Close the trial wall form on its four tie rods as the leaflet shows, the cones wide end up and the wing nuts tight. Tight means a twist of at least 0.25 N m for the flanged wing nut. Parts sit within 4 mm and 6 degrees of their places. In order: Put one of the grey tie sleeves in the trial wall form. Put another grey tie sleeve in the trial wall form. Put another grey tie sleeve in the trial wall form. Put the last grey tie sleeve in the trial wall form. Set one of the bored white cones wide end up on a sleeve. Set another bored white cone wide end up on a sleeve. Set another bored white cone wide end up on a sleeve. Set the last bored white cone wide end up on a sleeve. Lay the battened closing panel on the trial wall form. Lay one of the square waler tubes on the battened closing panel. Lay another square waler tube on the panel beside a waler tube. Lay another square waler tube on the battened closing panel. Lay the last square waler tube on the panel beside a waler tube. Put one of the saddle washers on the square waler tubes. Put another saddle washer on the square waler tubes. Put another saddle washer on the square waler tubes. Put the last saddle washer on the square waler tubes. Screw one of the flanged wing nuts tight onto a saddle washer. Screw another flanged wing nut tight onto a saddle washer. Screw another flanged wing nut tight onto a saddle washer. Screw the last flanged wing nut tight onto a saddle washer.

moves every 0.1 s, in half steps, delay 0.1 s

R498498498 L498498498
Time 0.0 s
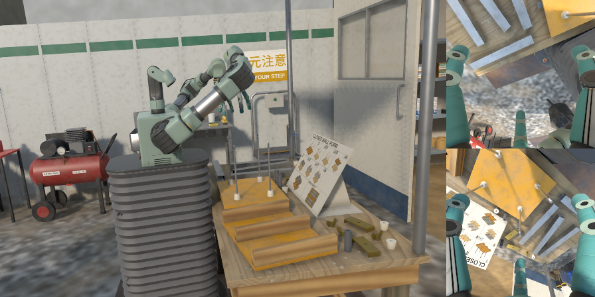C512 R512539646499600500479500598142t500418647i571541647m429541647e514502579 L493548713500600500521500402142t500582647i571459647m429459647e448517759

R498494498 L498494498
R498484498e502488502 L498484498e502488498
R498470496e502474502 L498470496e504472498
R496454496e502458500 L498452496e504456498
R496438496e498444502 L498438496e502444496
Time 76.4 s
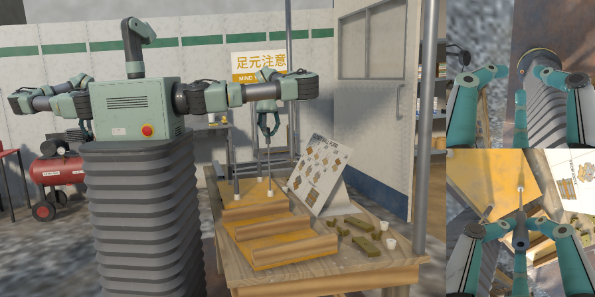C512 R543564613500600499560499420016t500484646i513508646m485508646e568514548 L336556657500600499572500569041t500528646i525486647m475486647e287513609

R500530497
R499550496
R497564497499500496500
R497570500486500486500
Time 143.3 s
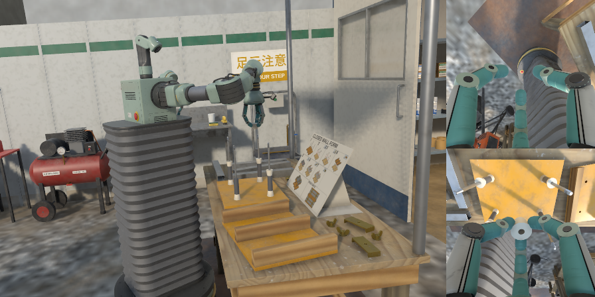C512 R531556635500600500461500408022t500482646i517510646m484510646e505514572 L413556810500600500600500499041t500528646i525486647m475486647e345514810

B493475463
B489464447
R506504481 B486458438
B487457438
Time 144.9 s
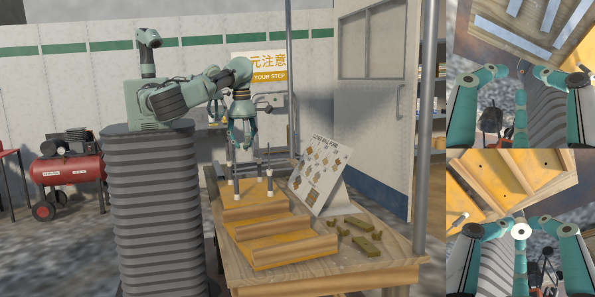C512 R512557527500600501423501437022t500482646i517510646m483509647e458514487 L488554737499600501588501453041t500528646i525486647m475486647e426513772

hold
hold
hold
hold
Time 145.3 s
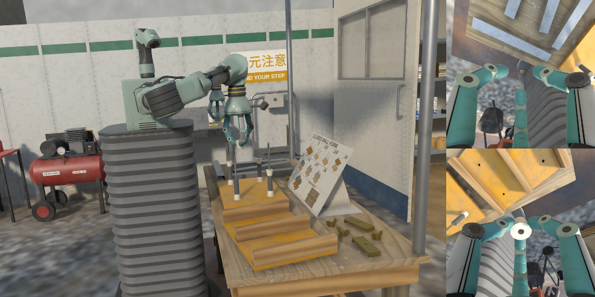C512 R510554531500600499422500437022t500482646i517510646m483509647e458514486 L487557742500600499588500452041t500528646i525486647m475486647e427514771

hold
Ri491495496m513493493
hold
hold
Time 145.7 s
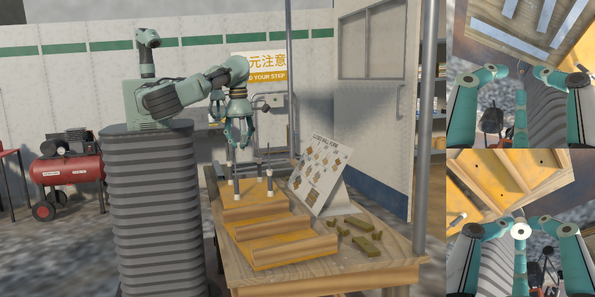C512 R510556527500600500422500438022t500482646i517510646m483509647e457514485 L489556738499600500588501452041t500528646i525486647m475486647e428513771

R497496506
hold
hold
hold
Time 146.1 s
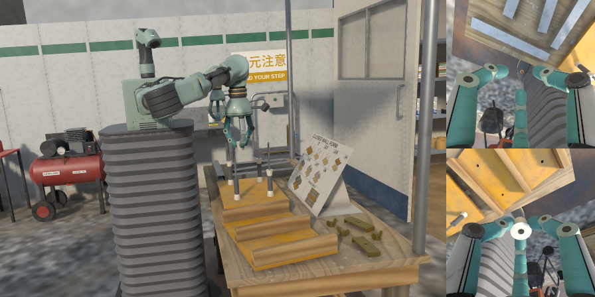C512 R510555529500600500422500437022t500482647i517510646m484509646e457514486 L488556740500600500588500452041t500528646i525486647m475486647e428514771

E510500
E534500
E568500
E602500
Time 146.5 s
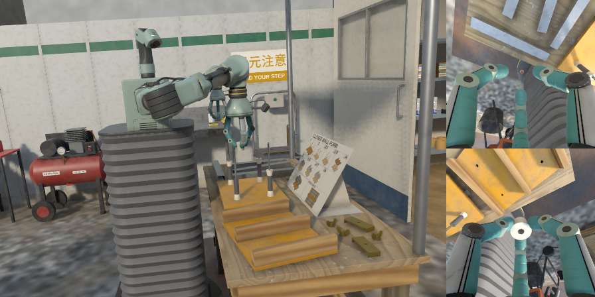C512 R510556528500600500422500437022t500482647i517510646m484509646e457514486 L488556739499600500588500452041t500528646i525486647m475486647e428514771

E627500
E638500
E633500
E612500
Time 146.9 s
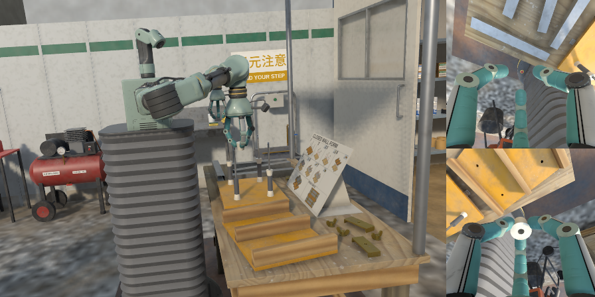C512 R510556528500600500422500437022t500482647i517510646m484509646e457514486 L488556739499600500588500452041t500528646i525486647m475486647e428514771

E577500
hold
hold
hold
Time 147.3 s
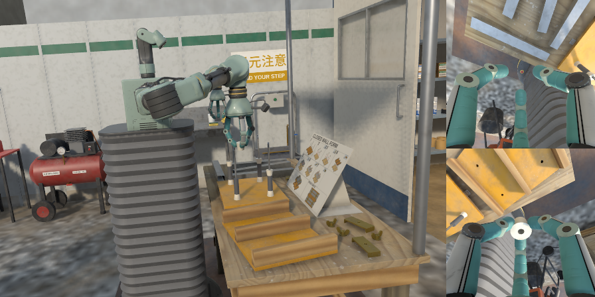C512 R510556528500600500422500437022t500482647i517510646m484509646e457514486 L488556739500600500588500452041t500528646i525486647m475486647e428514771

hold
hold
Rt499509496i492494496m512493494
hold
R497496510
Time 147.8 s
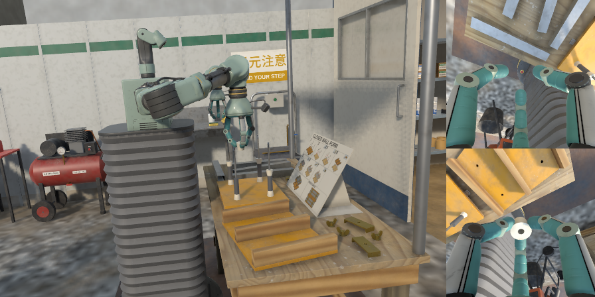C512 R510556528500600500422500437022t500482647i517510646m484509647e457514486 L488556739500600500588500452041t500528646i525486647m475486647e428514771

R497496524
R493494558500496500500
R493496594498490500500
R491498630498482500500
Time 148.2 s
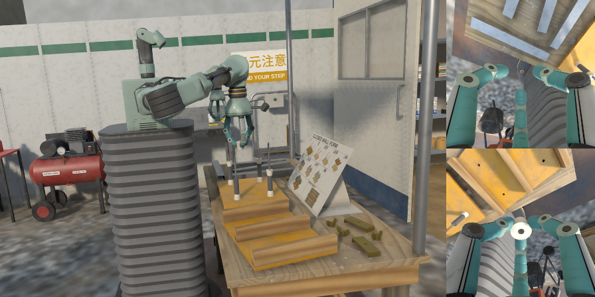C512 R510555531500600500422500437022t500482646i518509646m484509646e459514486 L488556739500600500588500452041t500528646i525486647m475486647e428514771

R488502654496474500500
R488506662496470500500
R486510657496468500500
R486512641498470498500t499509496i491496496
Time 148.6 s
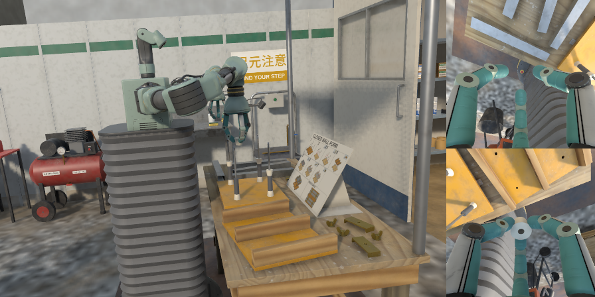C512 R509556553500600498430499429022t500482646i518509646m484509646e476513494 L488556739499600500588500452041t500528646i525486647m475486647e428514771

R488512619498472498500
R490510602498476498500
R492510590498480500500
R490510583498482500500
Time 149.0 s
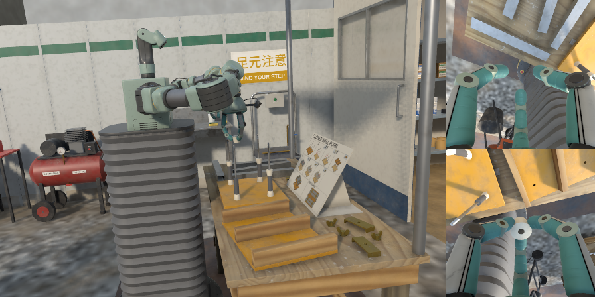C512 R508558573502600496442498419022t500482646i517510646m484509647e493513508 L488556739499600500588500452041t500528646i525486647m475486647e428514771

R491510579498482500500
R493510578500482498500
R493508580500484498500
R492510588500484498500
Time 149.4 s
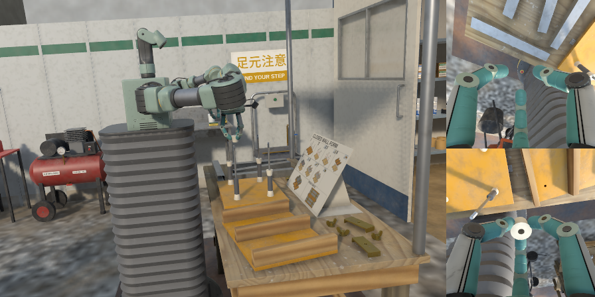C512 R507560586502600495450496413022t500482646i517510646m484509647e503514520 L488556739500600500588500452041t500528646i525486647m475486647e428514771

R491512598498484498500
R491512596498486498500
R493510582500490498500
R494506556500494500500
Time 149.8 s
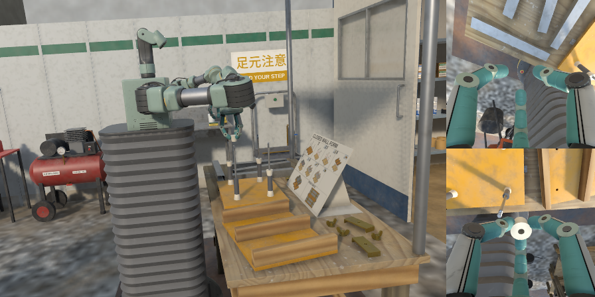C512 R506562601504600494458496410022t500482646i517510646m484509647e512514536 L488556739500600500588500452041t500528646i525486647m475486647e428514771

hold
hold
R498498500
hold
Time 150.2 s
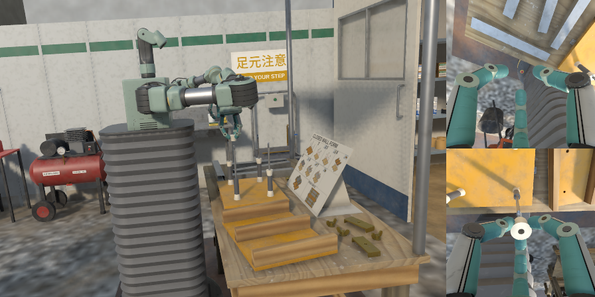C512 R505563608504600494460496408022t500482646i517510646m484509647e515515543 L488556740499600500588500452041t500528646i525486647m475486647e428513771

hold
R498500500
R498510500
R496524500
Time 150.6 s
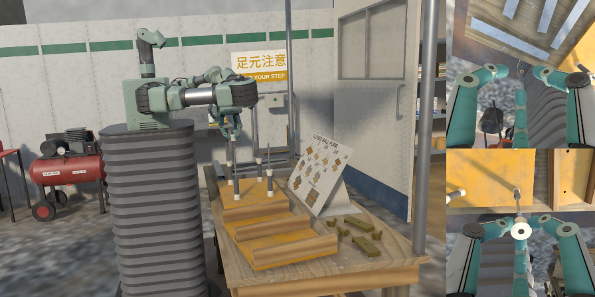C512 R506563608504600494460496408022t500482646i517510646m484509647e515515543 L488556739500600500588500452041t500528646i525486647m475486647e428513771

R496530498
R496530498
R498524496
R498518498
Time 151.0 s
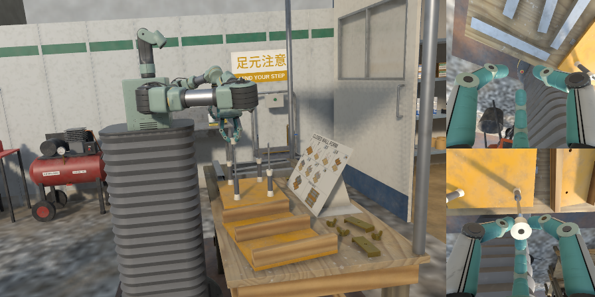C512 R505567608504600494460496408022t500482646i517510646m484509647e515518543 L488556739499600500588500452041t500528646i525486647m475486647e428514771

R498510498
hold
hold
hold
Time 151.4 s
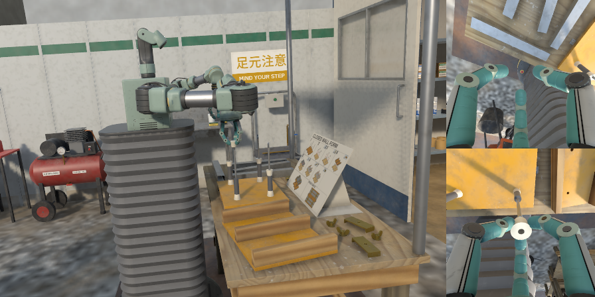C512 R505569608504600494460496408022t500482646i517510646m484509647e515519543 L488556739500600500588500452041t500528646i525486647m475486647e428513771

hold
hold
hold
R498498496
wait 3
R498512498504498502500
R498528498505500507500t499507497i494497498m509494496
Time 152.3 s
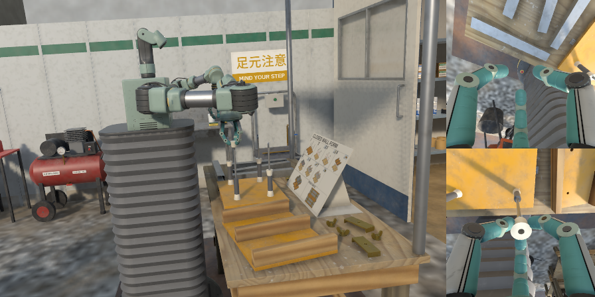C512 R506569608504600494460496408022t500482646i517510646m484509647e515519543 L488556739500600500588500452041t500528646i525486647m475486647e428513771

R500548498494500513500t500502499i498499499m503498499
R502560500478502520500t500499500i501500500m499500500
R504566504459500524500t500498500i502501500m498501500
R503568508447500526500e526510604
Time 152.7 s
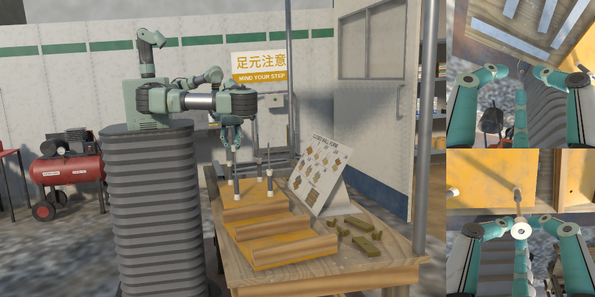C512 R506575608498600492460492409024t500481647i518510646m483510647e515523543 L488556739500600500588500452041t500528646i525486647m475486647e428514771

R503570510441500527500e524508622
R503572508441500525500i499500500
R501580506451500521500i498499500
R500588502466500512500
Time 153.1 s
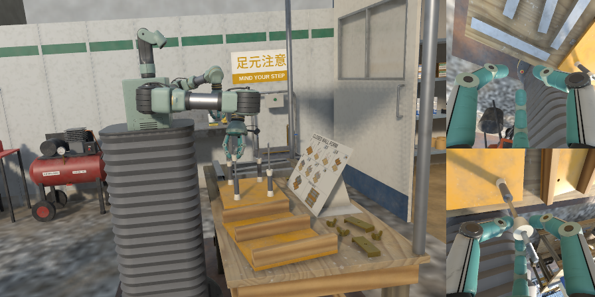C512 R506586609484592463464460416027t500480647i520511646m481511647e518525560 L488556740499600500588500452041t500528646i525486647m475486647e428513771

R498588500m501500499
R498580498492500503500
R498564498i499499499
R498548498500500500500t500496500i502501499m499501499
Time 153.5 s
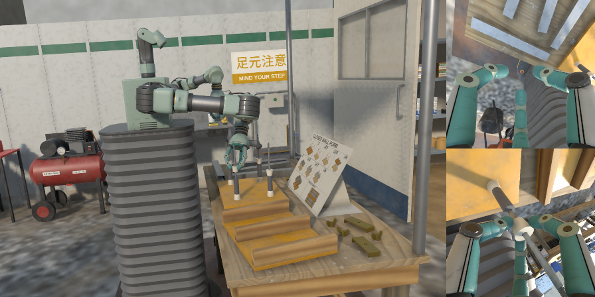C512 R506600609478584450467446423027t500480646i519511647m481511647e518531570 L488556739499600500588500452041t500528646i525486647m475486647e428513771

R498530498t500490500i508505499m492505499
Rt500490500i509506500m491505499
Ri506504501m494504501
Rm498501501
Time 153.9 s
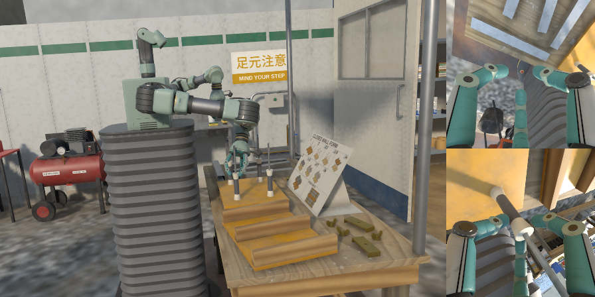C512 R506606609478584450467445423041t500471647i524514646m475514646e518535571 L488556739500600500588500452041t500528646i525486647m475486647e428513771

hold
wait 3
R503486510
R509472525
R520450551
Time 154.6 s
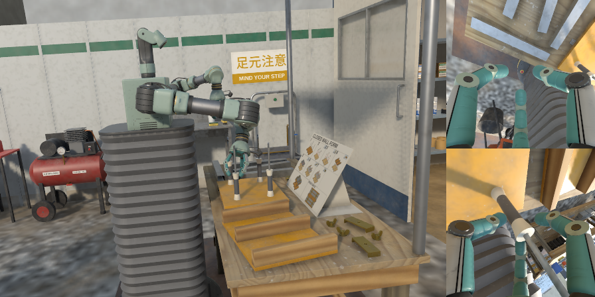C512 R506606609478584450467446423046t500469647i527516647m473516647e518535571 L488556739500600500588500452041t500528646i525486647m475486647e428513771

R526430569t500496500i504502500m496502500
R524406573502498498500t500493500i506503500m494503500e504438569
R515386566502496498500
R505364545506492497500i503502500m497502500
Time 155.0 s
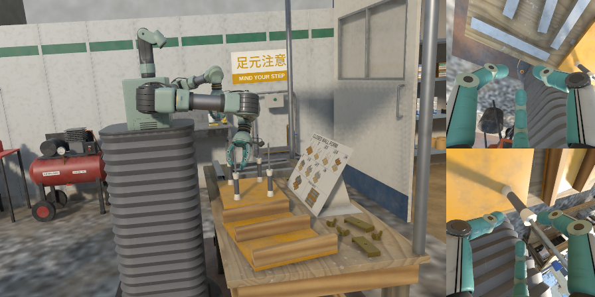C512 R510595620479584450467446423056t500464647i531518647m469518647e518528580 L488556740499600500588500452041t500528646i525486647m475486647e428513771

R500350520510486497500
R502358482513484495500
R509382443515482496500
R520424396517480494500e498442379
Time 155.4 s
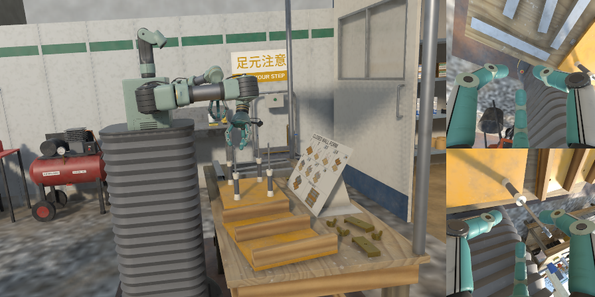C512 R511574623484587453471451418060t500462647i533519647m467519647e519513582 L488556740500600500588500452041t500528646i525486647m475486647e428513771

R530462360519476496500
R537498337521474494500
R538522327523472497500
R538538325525470497500
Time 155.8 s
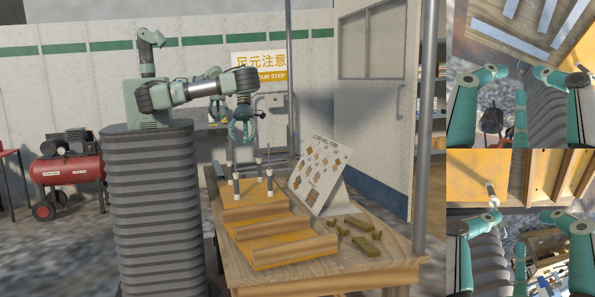C512 R517568603492592461481460410060t500462647i533519647m467519647e518505560 L488556739500600500588500452041t500528646i525486647m475486647e428513771

R536546329525470497500
R532548347523472497500e421536328
R527546366518476498500
R520538398514480498500
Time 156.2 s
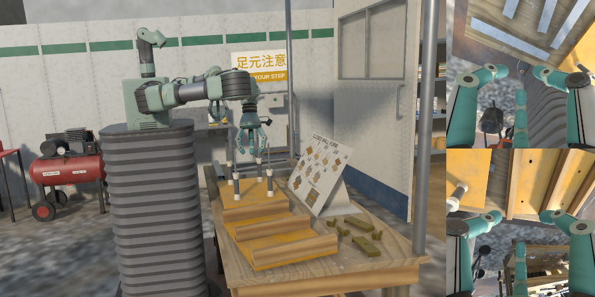C512 R523575578498596473495473404060t500462647i533519647m467519647e508508529 L488556739500600500588500452041t500528646i525486647m475486647e427513771

R518532415512484499500
R518536413512484499500
R524546394516482500500
R529564370518478500500
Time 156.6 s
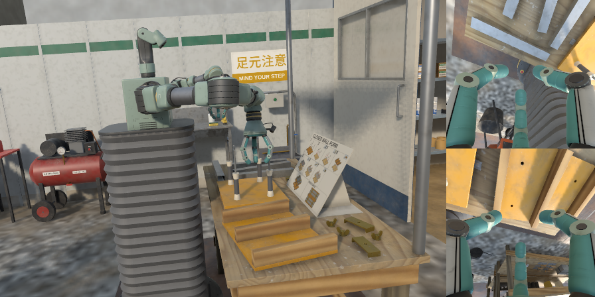C512 R526581564500598480504480402060t500462647i533519647m467519647e498513514 L488556739500600500588500452041t500528646i525486647m475486647e427513771

R533580355520476500500
R533598355520474502500
R530612362520474502500
R525626388518478502500
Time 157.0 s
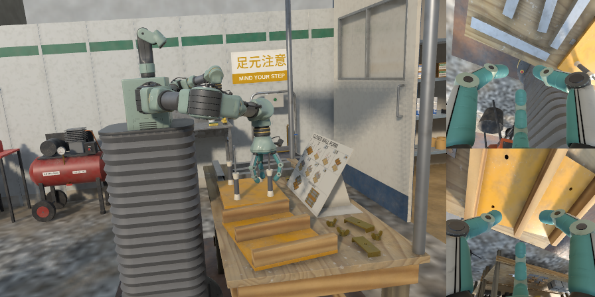C512 R531594543501600491517491402060t500462647i533519647m467519647e484519500 L488556739500600500588500452041t500528646i525486647m475486647e427513771

R518632413516480502500
R510614447510486501500
R505586470506490501500
R501550488
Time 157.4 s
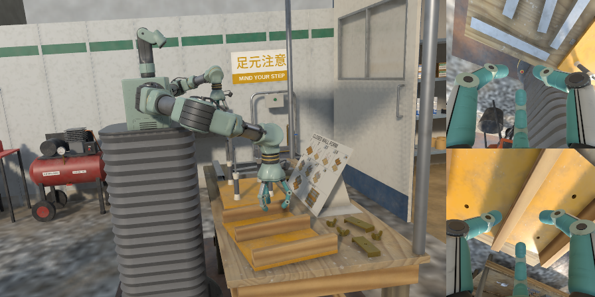C512 R535614530500600499527499404060t500462647i533519647m467519647e479527497 L488556739499600500588500452041t500528646i525486647m475486647e428513771

R498524496
hold
hold
hold
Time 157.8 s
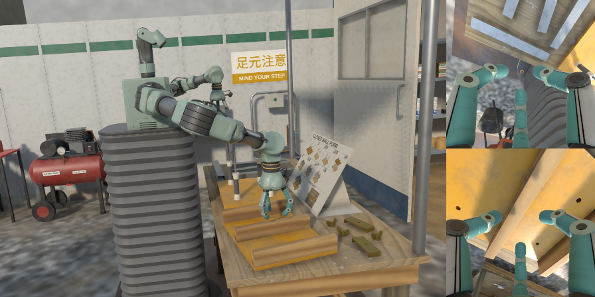C512 R535619529500600500528500404060t500462647i533519647m467519647e479530497 L488556739500600500588500452041t500528646i525486647m475486647e427513771

hold
hold
hold
R498496502
hold
hold
R498498502
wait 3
R500512500
R500530502502502500500
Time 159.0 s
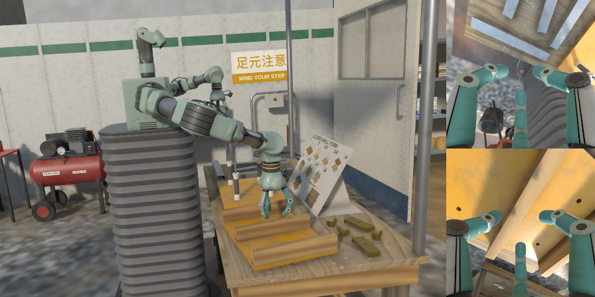C512 R535619529500600500528500404060t500462647i533519647m467519647e479530497 L488556739499600500588500452041t500528646i525486647m475486647e427513771

R500550502
R500564502
R498564500
R498556500t500504500i496498500m504498500
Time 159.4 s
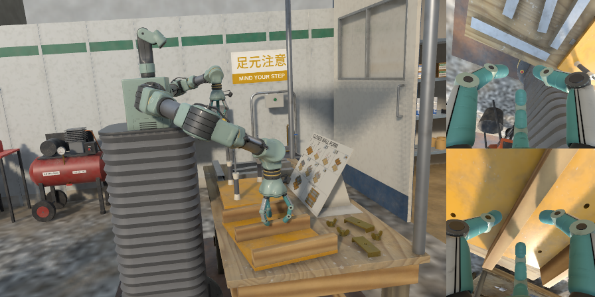C512 R535626530499600501528501404060t500462647i533519647m467519647e480533499 L488556739500600500588500452041t500528646i525486647m475486647e427513771

R498536500t500505500i496497500m505497500
R498518500t500505500i496497500
Rt500505500i496497500m505497500
Rt500505500i496498500m504497500
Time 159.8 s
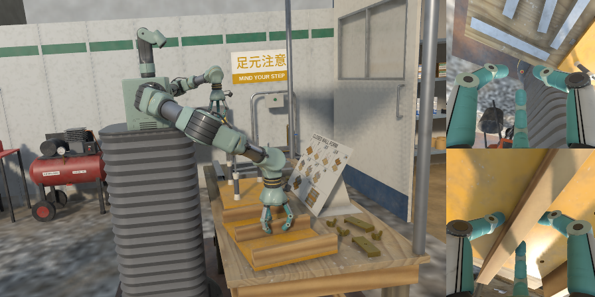C512 R535633530500600501527501404050t500467647i529516647m472516647e482537501 L488556739499600500588500452041t500528646i525486647m475486647e427513771

Rt500505500i496498500m505497500
Rt500505500i496498500m505497500
Rt500505500i496498500m505498500
Rt500505500i496498500m505498500
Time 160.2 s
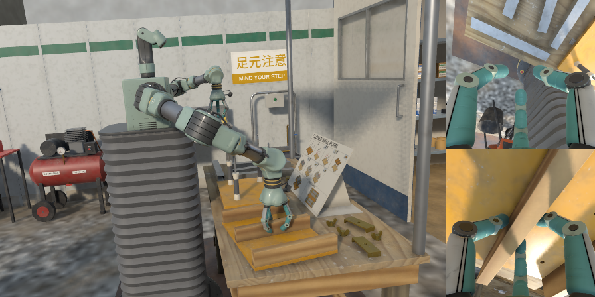C512 R535633530500600501527501404037t500474647i524514647m477513647e482537501 L488556739500600500588500452041t500528646i525486647m475486647e427513771

Rt500499500i496498500m505497500
Rt500499500i496497500m505497500
Ri500499500m505496500
Ri501500500m505496500
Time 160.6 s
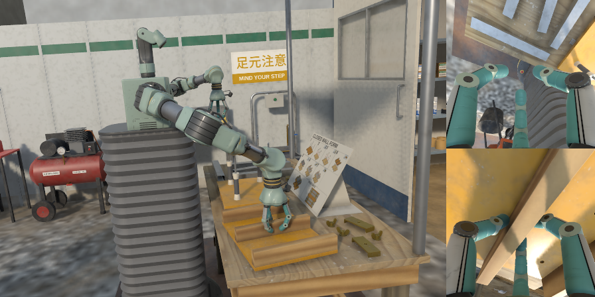C512 R535633530500600501528501404032t500473647i520512647m482512647e482537501 L488556739500600500588500452041t500528646i525486647m475486647e427513771

Rm506495499
Rm507495499
Rm507494499
Rm507494499
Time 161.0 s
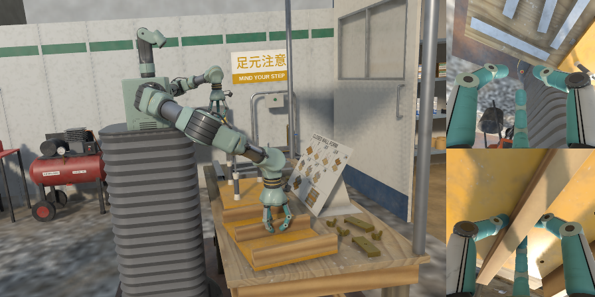C512 R535633529500600501528501404030t500473647i521512647m486510648e482537501 L488556739500600500588500452041t500528646i525486647m475486647e428513771

Rm508493498
Rm508492498
Rt500505498i495497498m508492495
Rt500515494i483491492m518486486
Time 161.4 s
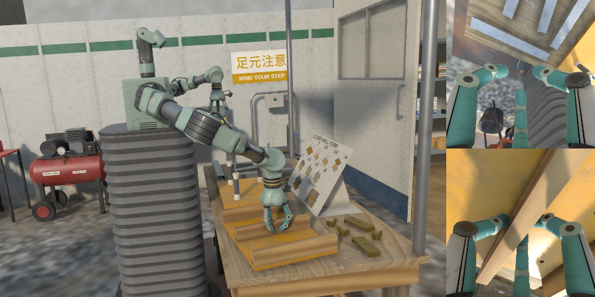C512 R535633529500600500528501404028t500473647i521512647m490509650e482537501 L488556739500600500588500452041t500528646i525486647m475486647e428513771

Rt500523490i474485485m527480477
Rt500525488i477485484m526479476
Rt500526487i485486488m520479480
Ri486486489m520478481
Rt500525488m519478481
Ri487485490
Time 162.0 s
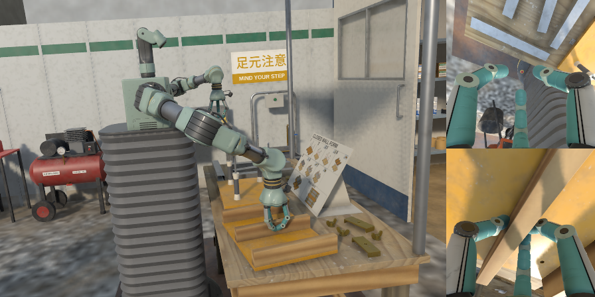C512 R535633529500600501527501404015t500475646i510509643m498508645e482537501 L488556739500600500588500452041t500528646i525486647m475486647e428513771

hold
Rm518477481
R500492502
R500478502i488484489m517476481
R500456504
R500418504
R500380504t500526486i488485490m516477482
R496348504500502498500t500527486i481488486m515477483
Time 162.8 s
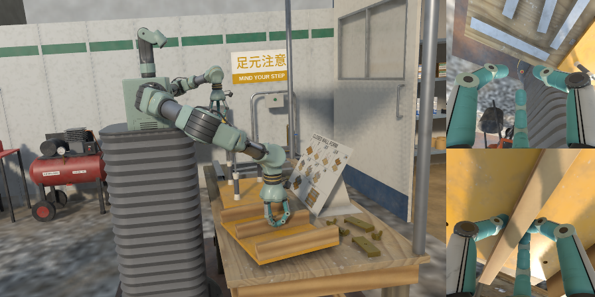C512 R535627530499600500527501404015t500473647i511507643m500507644e481535500 L489556739499600500588501452041t500528646i525486647m475486647e427513771

R495338507
R495336509500504500500m513476484
R496340514500504500500
R496342518500506500500
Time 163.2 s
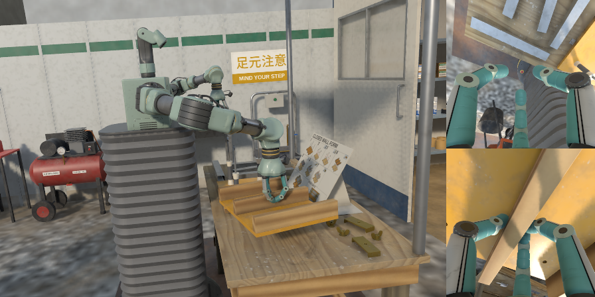C512 R535604531500600500527500404014t500473647i509507642m499507645e477525496 L488556739500600500588500452041t500528646i525486647m475486647e427513771

R496344522
R495344530500504500500
R492346535502504500500
R491350545502504500500t500528485i484488487m514475482
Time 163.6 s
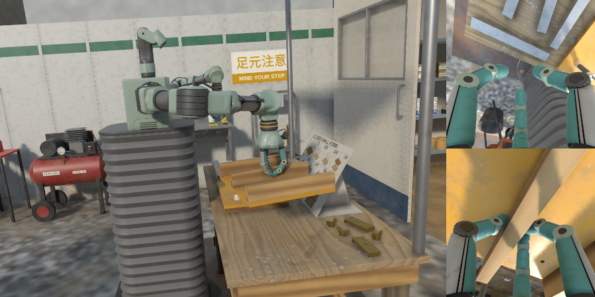C512 R535581534501600500524500403014t500473647i508507642m498507646e476517494 L488556739499600500588501452041t500528646i525486647m475486647e427513771

R489354557502506502500
R488362571e535438530
R486370585500506500500m513475483e544440539
R484386601e551442548
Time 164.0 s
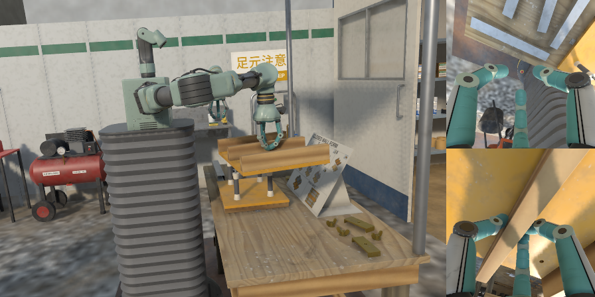C512 R534560542500600501521501402014t500473647i508507642m498506646e478508496 L488556739499600500588500452041t500528646i525486647m475486647e427513771

R481400615500506500500e558446557
R480418626e565452566
R479434634502506500500m512475484e570460574
R478450640e573468583
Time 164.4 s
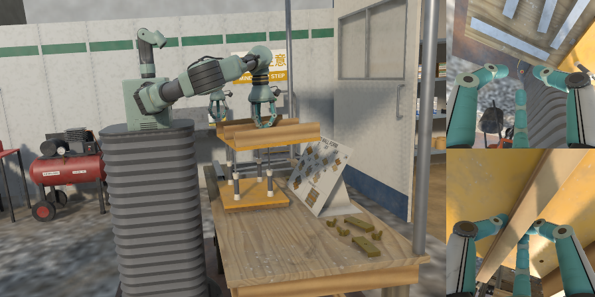C512 R531546560500600500519500402014t500473647i508507642m498506646e486500504 L488556739499600500588500452041t500528646i525486647m475486647e427514771

R478464642502506500500t500527487m523482477e574476589
R477476644e575484597
R477482646502504500500e575490605
R477490646502504500500e572494613
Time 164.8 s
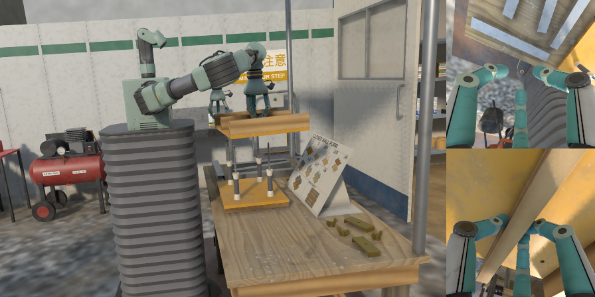C512 R529542582500600500516500401014t500473647i509507642m499507645e498496517 L488556739499600500588500452041t500528646i525486647m475486647e427513771

R475496646502504500500e567498618
R476502644502506500500m521481479e561502622
R476508644e556508627
R478518642502504500500e550516628
